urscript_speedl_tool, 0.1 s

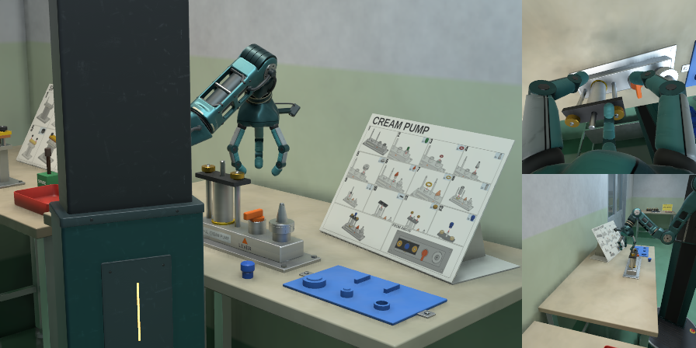R -6 379 1771, 0 100 0, -3 0 -100, 66, tips 0 -44 152, 38 22 152, -32 19 152. Base. Camera 1397, 0 22 98, 100 0 0

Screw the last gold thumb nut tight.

speedl(in_tool([0.023, 0.042, -0.001, 0.00, 0.00, 0.00]), a=5)
rq_move(135)
set_thumb([0.000, 0.000, 0.000])
set_index([0.000, 0.000, 0.000])
set_middle([0.000, 0.000, 0.000])
set_base([0.000, 0.000, 0.00])
